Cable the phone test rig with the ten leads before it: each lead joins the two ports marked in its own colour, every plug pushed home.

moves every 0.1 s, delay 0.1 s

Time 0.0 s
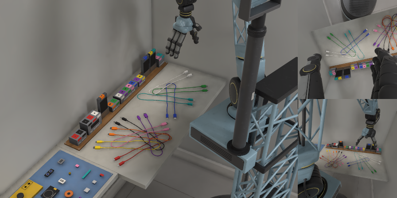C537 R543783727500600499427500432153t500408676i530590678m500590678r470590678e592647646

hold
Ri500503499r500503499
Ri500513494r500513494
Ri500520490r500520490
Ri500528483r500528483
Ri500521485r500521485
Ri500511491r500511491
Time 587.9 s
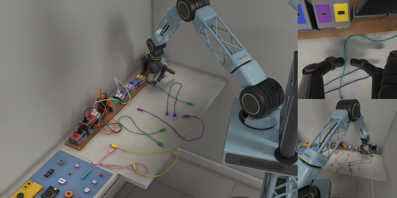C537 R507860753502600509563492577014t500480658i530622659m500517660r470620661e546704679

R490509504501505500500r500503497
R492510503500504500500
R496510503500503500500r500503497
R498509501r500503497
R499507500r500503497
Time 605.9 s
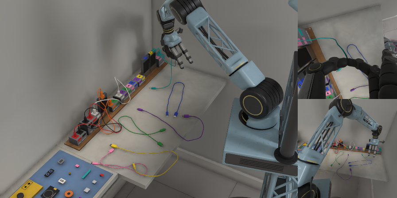C537 R535829769520598499564487424000t500489657i530608670m500506660r470595676e540702672

R520525512501503498500
R520527511
R519528510501501499500
R518529508e506515515
R516530506
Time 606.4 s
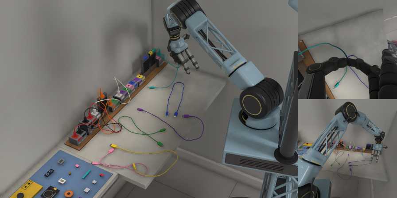C537 R545843775522597499561485422000t500489657i530608670m500506660r470595676e541712680

R515531505
R512532504
R509531502
R508529501
R504521500
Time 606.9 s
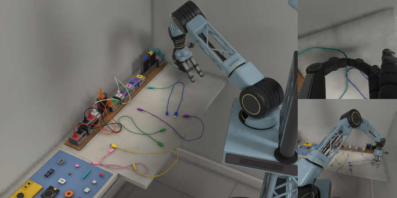C537 R552860777522597499561485422000t500489657i530608670m500506660r470595676e543722686

R502514499
hold
hold
R500500500
hold
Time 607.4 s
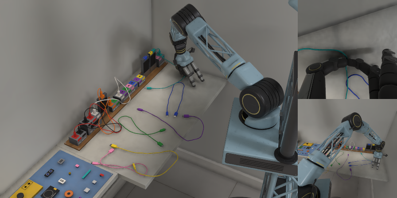C537 R553865777522597499561486422000t500489657i530608670m500506660r470595676e543724687

R500500500
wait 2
R502499499
R504499497
R508499495
R510499494
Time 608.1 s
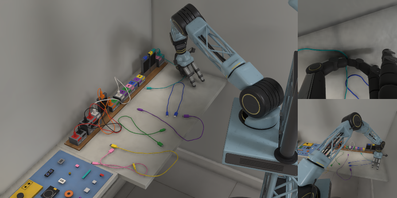C537 R554865776522597499561486422000t500489657i530608670m500506660r470595676e543723687

R510500494
R509502494
R507502496
R505501498t500512493
R502500499t500507495i500504497m500486490r500508496
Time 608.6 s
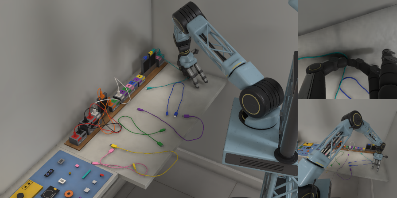C537 R558865773522597500561486422000t500489657i530608670m500506660r470595676e544720687

Rt500498499i500511491m500501497r500517491
Rt500491501i500510492m500511500r500525485
Rt500490502i500511491m500513501r500517489
Rt500491502i500509493m500512501r500514489
Rt500496501m500505501
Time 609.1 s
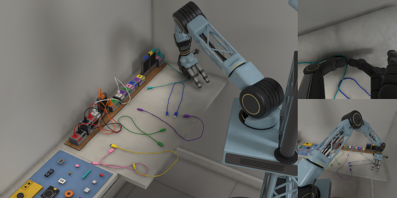C537 R559865773522597499561486422009t500483657i530619662m500514660r470617663e544720687

Rt500499500m500501500
R500499500t500499500
R500494500
R500487499
R499478497
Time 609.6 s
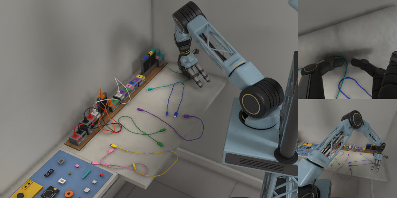C537 R559864773522597500561486422018t500478658i530625657m500519660r470625657e544719686

R497470494
R494461490
R493458488e502467481
R496471491
hold
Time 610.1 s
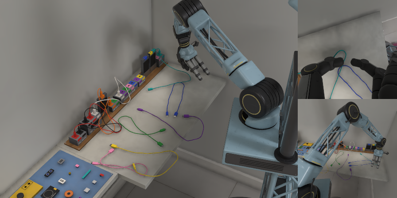C537 R556846769522598500561486422018t500478658i530625657m500519660r470625657e545705678

hold
hold
hold
hold
hold
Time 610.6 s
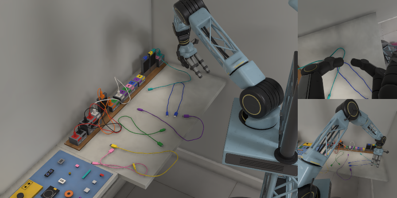C537 R556845769522597500561486422018t500478658i530625657m500519660r470625657e544705678

R495497490499496501500t500497500m500503500
R489494477498491501500
R482493462497481502500m500503500
R477495451495472502500
R476496447493466503500
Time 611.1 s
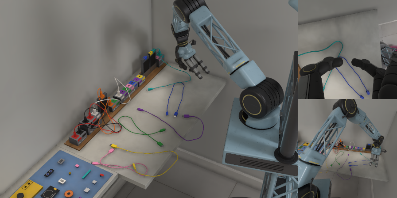C537 R551844758520598500575485436024t500476658i530625657m500522660r470625657e544695671

R476497448493464503500
R477498450493464503500e513473483
R477498451494465503500e514475485
R478498452494465503500e513478487
R478499453494465503500e512480488
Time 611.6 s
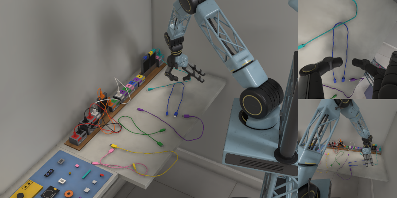C537 R539842731515599501599485496024t500475658i530625657m500522660r470625657e550681661

R478499453495464503500e512482489
R479499453496464503500
R479499453496465503500
R479500453496465503500
R478500454496465503500
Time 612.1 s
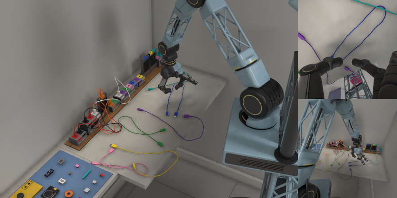C537 R527842706510600501581492559024t500475658i530625657m500523660r470625657e554673654

R479500453497464503500
R479500454497464503500
R479500454498465503500e507493495
R479500454498465503500e505494495
R479500454498464504500
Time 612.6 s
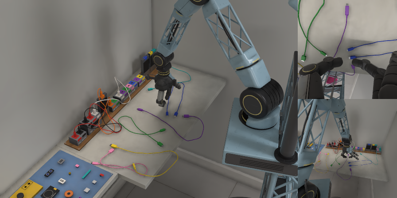C537 R516842682504600501528498596024t500475658i530625657m500523660r470625657e556669649

R479501453499464503500
R479502454500465503500
R478502454500465503500
R479502453500464503500
R479501453500464503500
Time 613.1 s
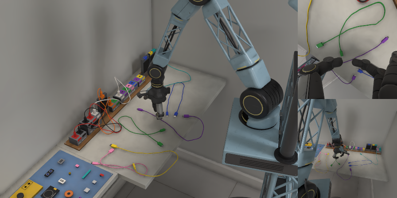C537 R505843657498600501463498593024t500475658i530625657m500523660r470625657e552667642

R479502453501464503500
R478503453502465503500
R478504452502465503500e485503483
R478504451502465503500e484504482
R478505452503464503500e481505478
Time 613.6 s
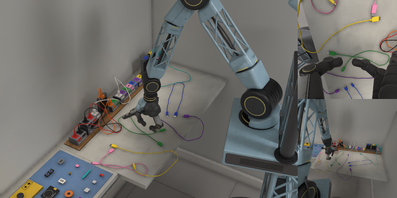C537 R494844632492600501414493551024t500475658i530625657m500523660r470625657e544668633

R477506450504464503500
R476508448504465503500
R477512449503468503500
R478516454503473503500
R484517468502484502500
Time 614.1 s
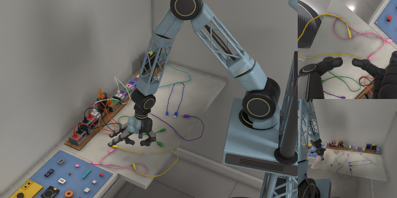C537 R482849606487599500401487490024t500475658i530625657m500523660r470625657e531673616

R492514481501493501500
R497508494
hold
hold
hold
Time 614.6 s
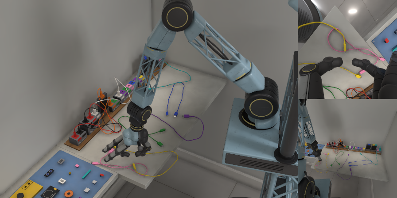C537 R478854599486599500403486479024t500475658i530625657m500523660r470625657e527676610

hold
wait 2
R502504496500499500500t500503500m500496500
R503509492500497500500t500504499i500499501m500495498r500498501
R503511489500496500500t500502500i500499500m500499500r500500499
R502511490500496500500t500501500m500498499r500501500
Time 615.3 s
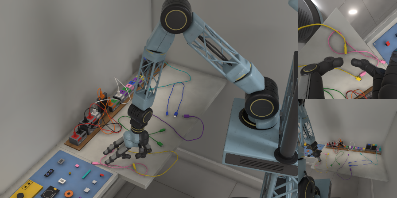C537 R479857596486599500404486476018t500478657i530624657m500519659r470623658e525678605

R502511491500496500500t500505498i500497502m500491496r500497503
R502511492500496500500t500499500i500503497m500499500r500501500
R501511495t500500501i500503497m500502502
R501509498t500499501i500507494
R500508500
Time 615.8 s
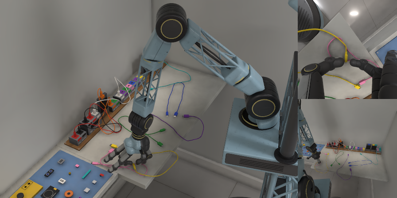C537 R480863593486599499405486471016t500479658i530619662m500518660r470625657e520681598

R500507500i500505496m500501500
R501506500i500503497
R501504500
R500502500
hold
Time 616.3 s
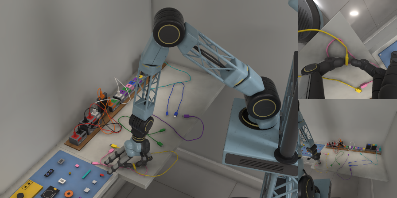C537 R480865593486599499405486471017t500479658i530625657m500519660r470625657e518684595

hold
Rt500502500m500498500
Rt500505500m500495500
hold
Rt500504500m500495500
Rt500504500m500495500
Rm500495500
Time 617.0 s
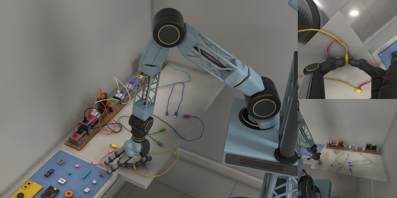C537 R480865593486599499405486471007t500484658i530625657m500513660r470625657e518684595

Rt500504500m500495500
Rt500501499i500499501m500497498
Rt500502498i500496503m500495497r500498502
R500497500t500503498i500494505m500494497r500496503
R500494501i500494505r500496503
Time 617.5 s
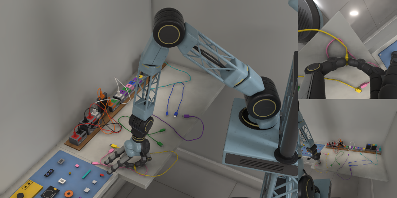C537 R480865593486599499405486471002t500485658i530622659m500510659r470624658e519683595

R500491503t500504498i500495504r500497502
R501488506i500495504m500494497r500494505
R502484512500499500500t500505497i500495504r500494505
R502481520500498500500i500495503m500493496r500493505
R501482525500495500500t500506497i500496503m500492496
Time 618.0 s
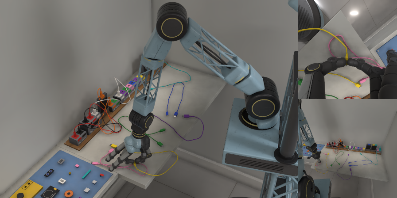C537 R480859596485599499405486471001t500485658i530614665m500510660r470616664e524678606

R500485527500492500500i500496502m500491495r500496503e518492547
R500488529500489500500t500507496i500497502m500490494r500496503e517496545
R501491530500486500500i500496502m500489494r500496503e516499545
R500495531500484500500e516502545
R499497531500483499500t500508495i500497502m500488493r500497501e515506544
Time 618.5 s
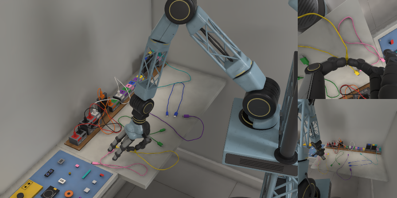C537 R481852611486599497413486453001t500486658i530608669m500510660r470609669e533676629

R499500531500483499500t500509495i500497502m500487492r500498501e514509544
R499503531500483500500i500496503m500486492r500496502e514512546
R497506531500484500500e513516546
R496509530500485500500t500510494i500496502m500485491r500495503e511519543
R494512528500489500500
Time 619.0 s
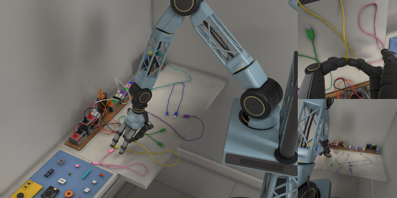C537 R479853627488599493431486429000t500486658i530604672m500509660r470604671e540683652

R495516524500492500500t500511493i500496502m500483490r500496502
R495520519i500497502m500483489r500496502
R496522512500498501500
R498518506t500512492i500496502m500481488r500496502
R500512502
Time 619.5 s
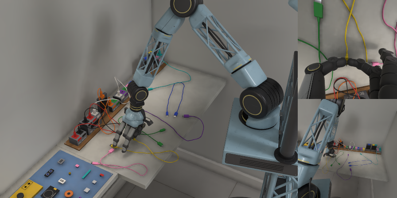C537 R477863637489599491439486422000t500486658i530599674m500509660r470599674e538693661

hold
Ri500498501r500498501
R500501500
hold
hold
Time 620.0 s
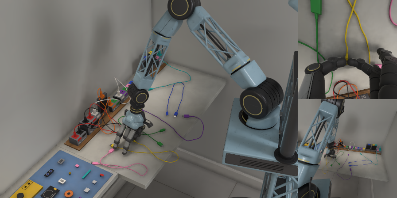C537 R477865637488599491439486422000t500486658i530595676m500510661r470596676e537693661

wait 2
R500502500t500516489i500501499m500476482r500501499
R500504500t500513492m500481487
Rt500504498i500501500m500493497r500501500
Rt500499500i500500501m500499500r500500501
Ri500499501m500501500r500499501
R500503500t500498500
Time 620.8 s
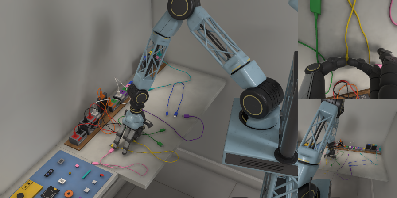C537 R477865637488599491439486422001t500485658i530596676m500510660r470597676e536693660

Rm500502500
Rt500496501m500504501
Rt500492500i500510495m500509500r500510495
Rt500491500i500517491m500510500r500513493
Rt500495500i500517490m500506500r500523484
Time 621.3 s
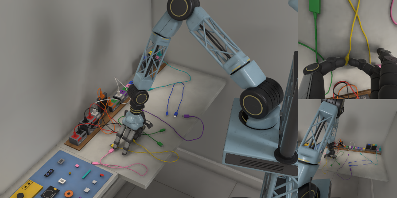C537 R477866637488599491439486422013t500480658i530600674m500516660r470601674e536694660

Rt500499500i500513491m500502500r500519486
Rr500514489
R500499500i500507494
R500494500i500507494
R501487500t500501500m500499500r500502499
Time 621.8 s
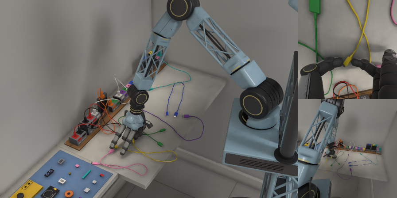C537 R477866637488599491439486422020t500477658i530613667m500520660r470623658e536693660

R501482500
R500479499t500502500i500511490m500498500
R502480492t500502499i500511491m500497498
R505481483t500507497i500507494m500489495r500497503
R510481465500499499500t500499500i500507494m500499500r500500499
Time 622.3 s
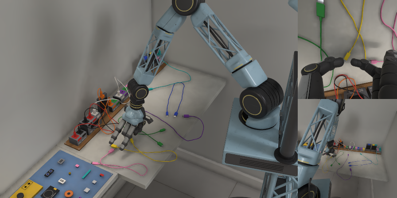C537 R478856635488599491439486422015t500479657i530620661m500518659r470625657e542686658

R514481451499498498500t500504498i500502498m500493497r500498501
R516485442499495496500t500499502i500503497m500504503r500502498
R516491442499492495500m500504502e492493480
R515503446499490494500e484505485
R513514454498491494500t500499500
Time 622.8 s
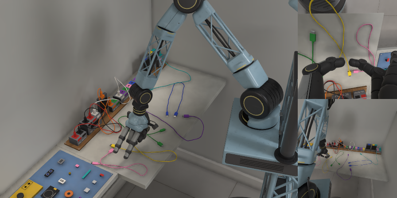C537 R485849609494599490445488417012t500481658i530624657m500516660r470625657e538679645

R508520470
R503519487
R501511497
hold
R500500500500499500500
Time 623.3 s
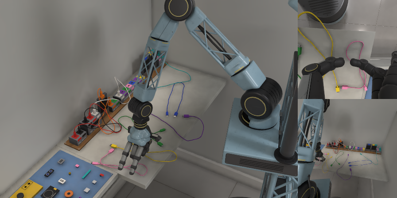C537 R488856598499599488450490414014t500480658i530625657m500517660r470625657e531684641

hold
R500500500500500500500
hold
hold
R502494499500505500500
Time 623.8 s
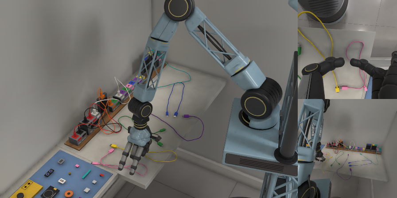C537 R488856598499599488450490414014t500480658i530625657m500517660r470625657e531684641

R503489497501511500500
R505487494501521499500
R505489492502529499500
R506491493502533499500
R506492492502533500500
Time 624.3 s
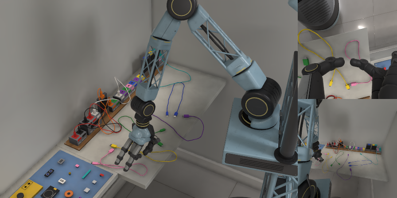C537 R491851595496600492420492440014t500480658i530625657m500517660r470625657e533675626

R506494493501533500500
R506495493501533500500
R506496493501533501500
R506497492501533501500
R506499492500533501500
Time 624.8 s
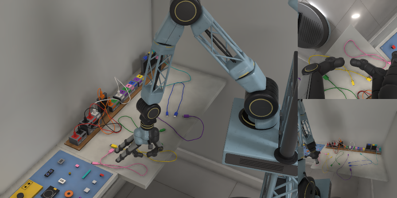C537 R494849592492600497400492497014t500480658i530625657m500517660r470625657e534669604

R506503492500533502500
R506510492500531502500
R505516492500527502500
R503519495500517501500
R502517498500507501500
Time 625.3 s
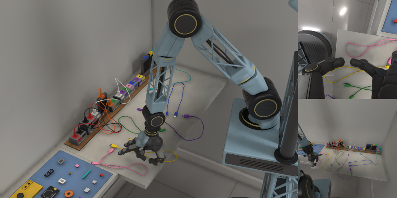C537 R496854589489599502412489546014t500480658i530625657m500517660r470625657e530672587

R501511500
R501504500
hold
hold
hold
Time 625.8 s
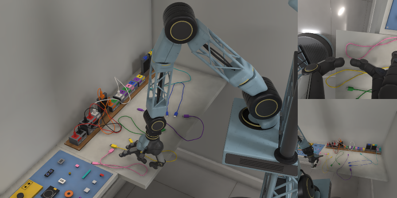C537 R496857588488599502412489547014t500480658i530625657m500517660r470625657e528674585

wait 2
R498503497
R497507495500501500500
R496509493
R496509492500501499500
R497509493
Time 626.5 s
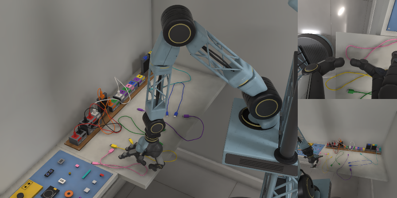C537 R495860586488599502413489548014t500480658i530625657m500517660r470625657e525677582

R497509495
R498508497
R499508499
R500507500
R500506500
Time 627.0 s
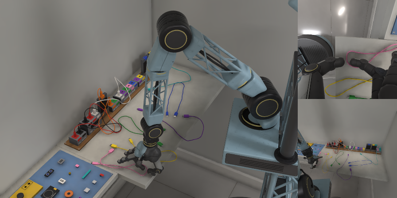C537 R494864584489599502413490548014t500480658i530625657m500517660r470625657e521681580

R500505500
R500505500
R500504500
R501503500
hold
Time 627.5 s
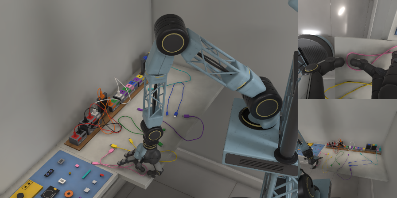C537 R494867584489599502413490548014t500480657i530625657m500517660r470625657e520683580

hold
R500501500t500499501
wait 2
Rt500499502
Rt500501501m500499500
Rt500504501m500495500
hold
Rt500504501m500495500
Rt500503501m500495500
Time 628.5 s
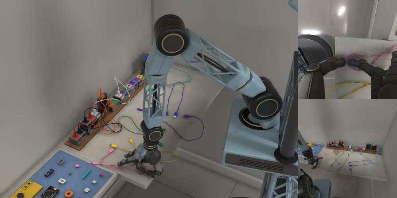C537 R494867584489599502413490548005t500485657i530625657m500513660r470625657e520683580

Rt500503501m500495500
Rt500503500m500495500
Rt500504500
Rm500496500
R500498500t500504501m500495500
R500495500t500504500
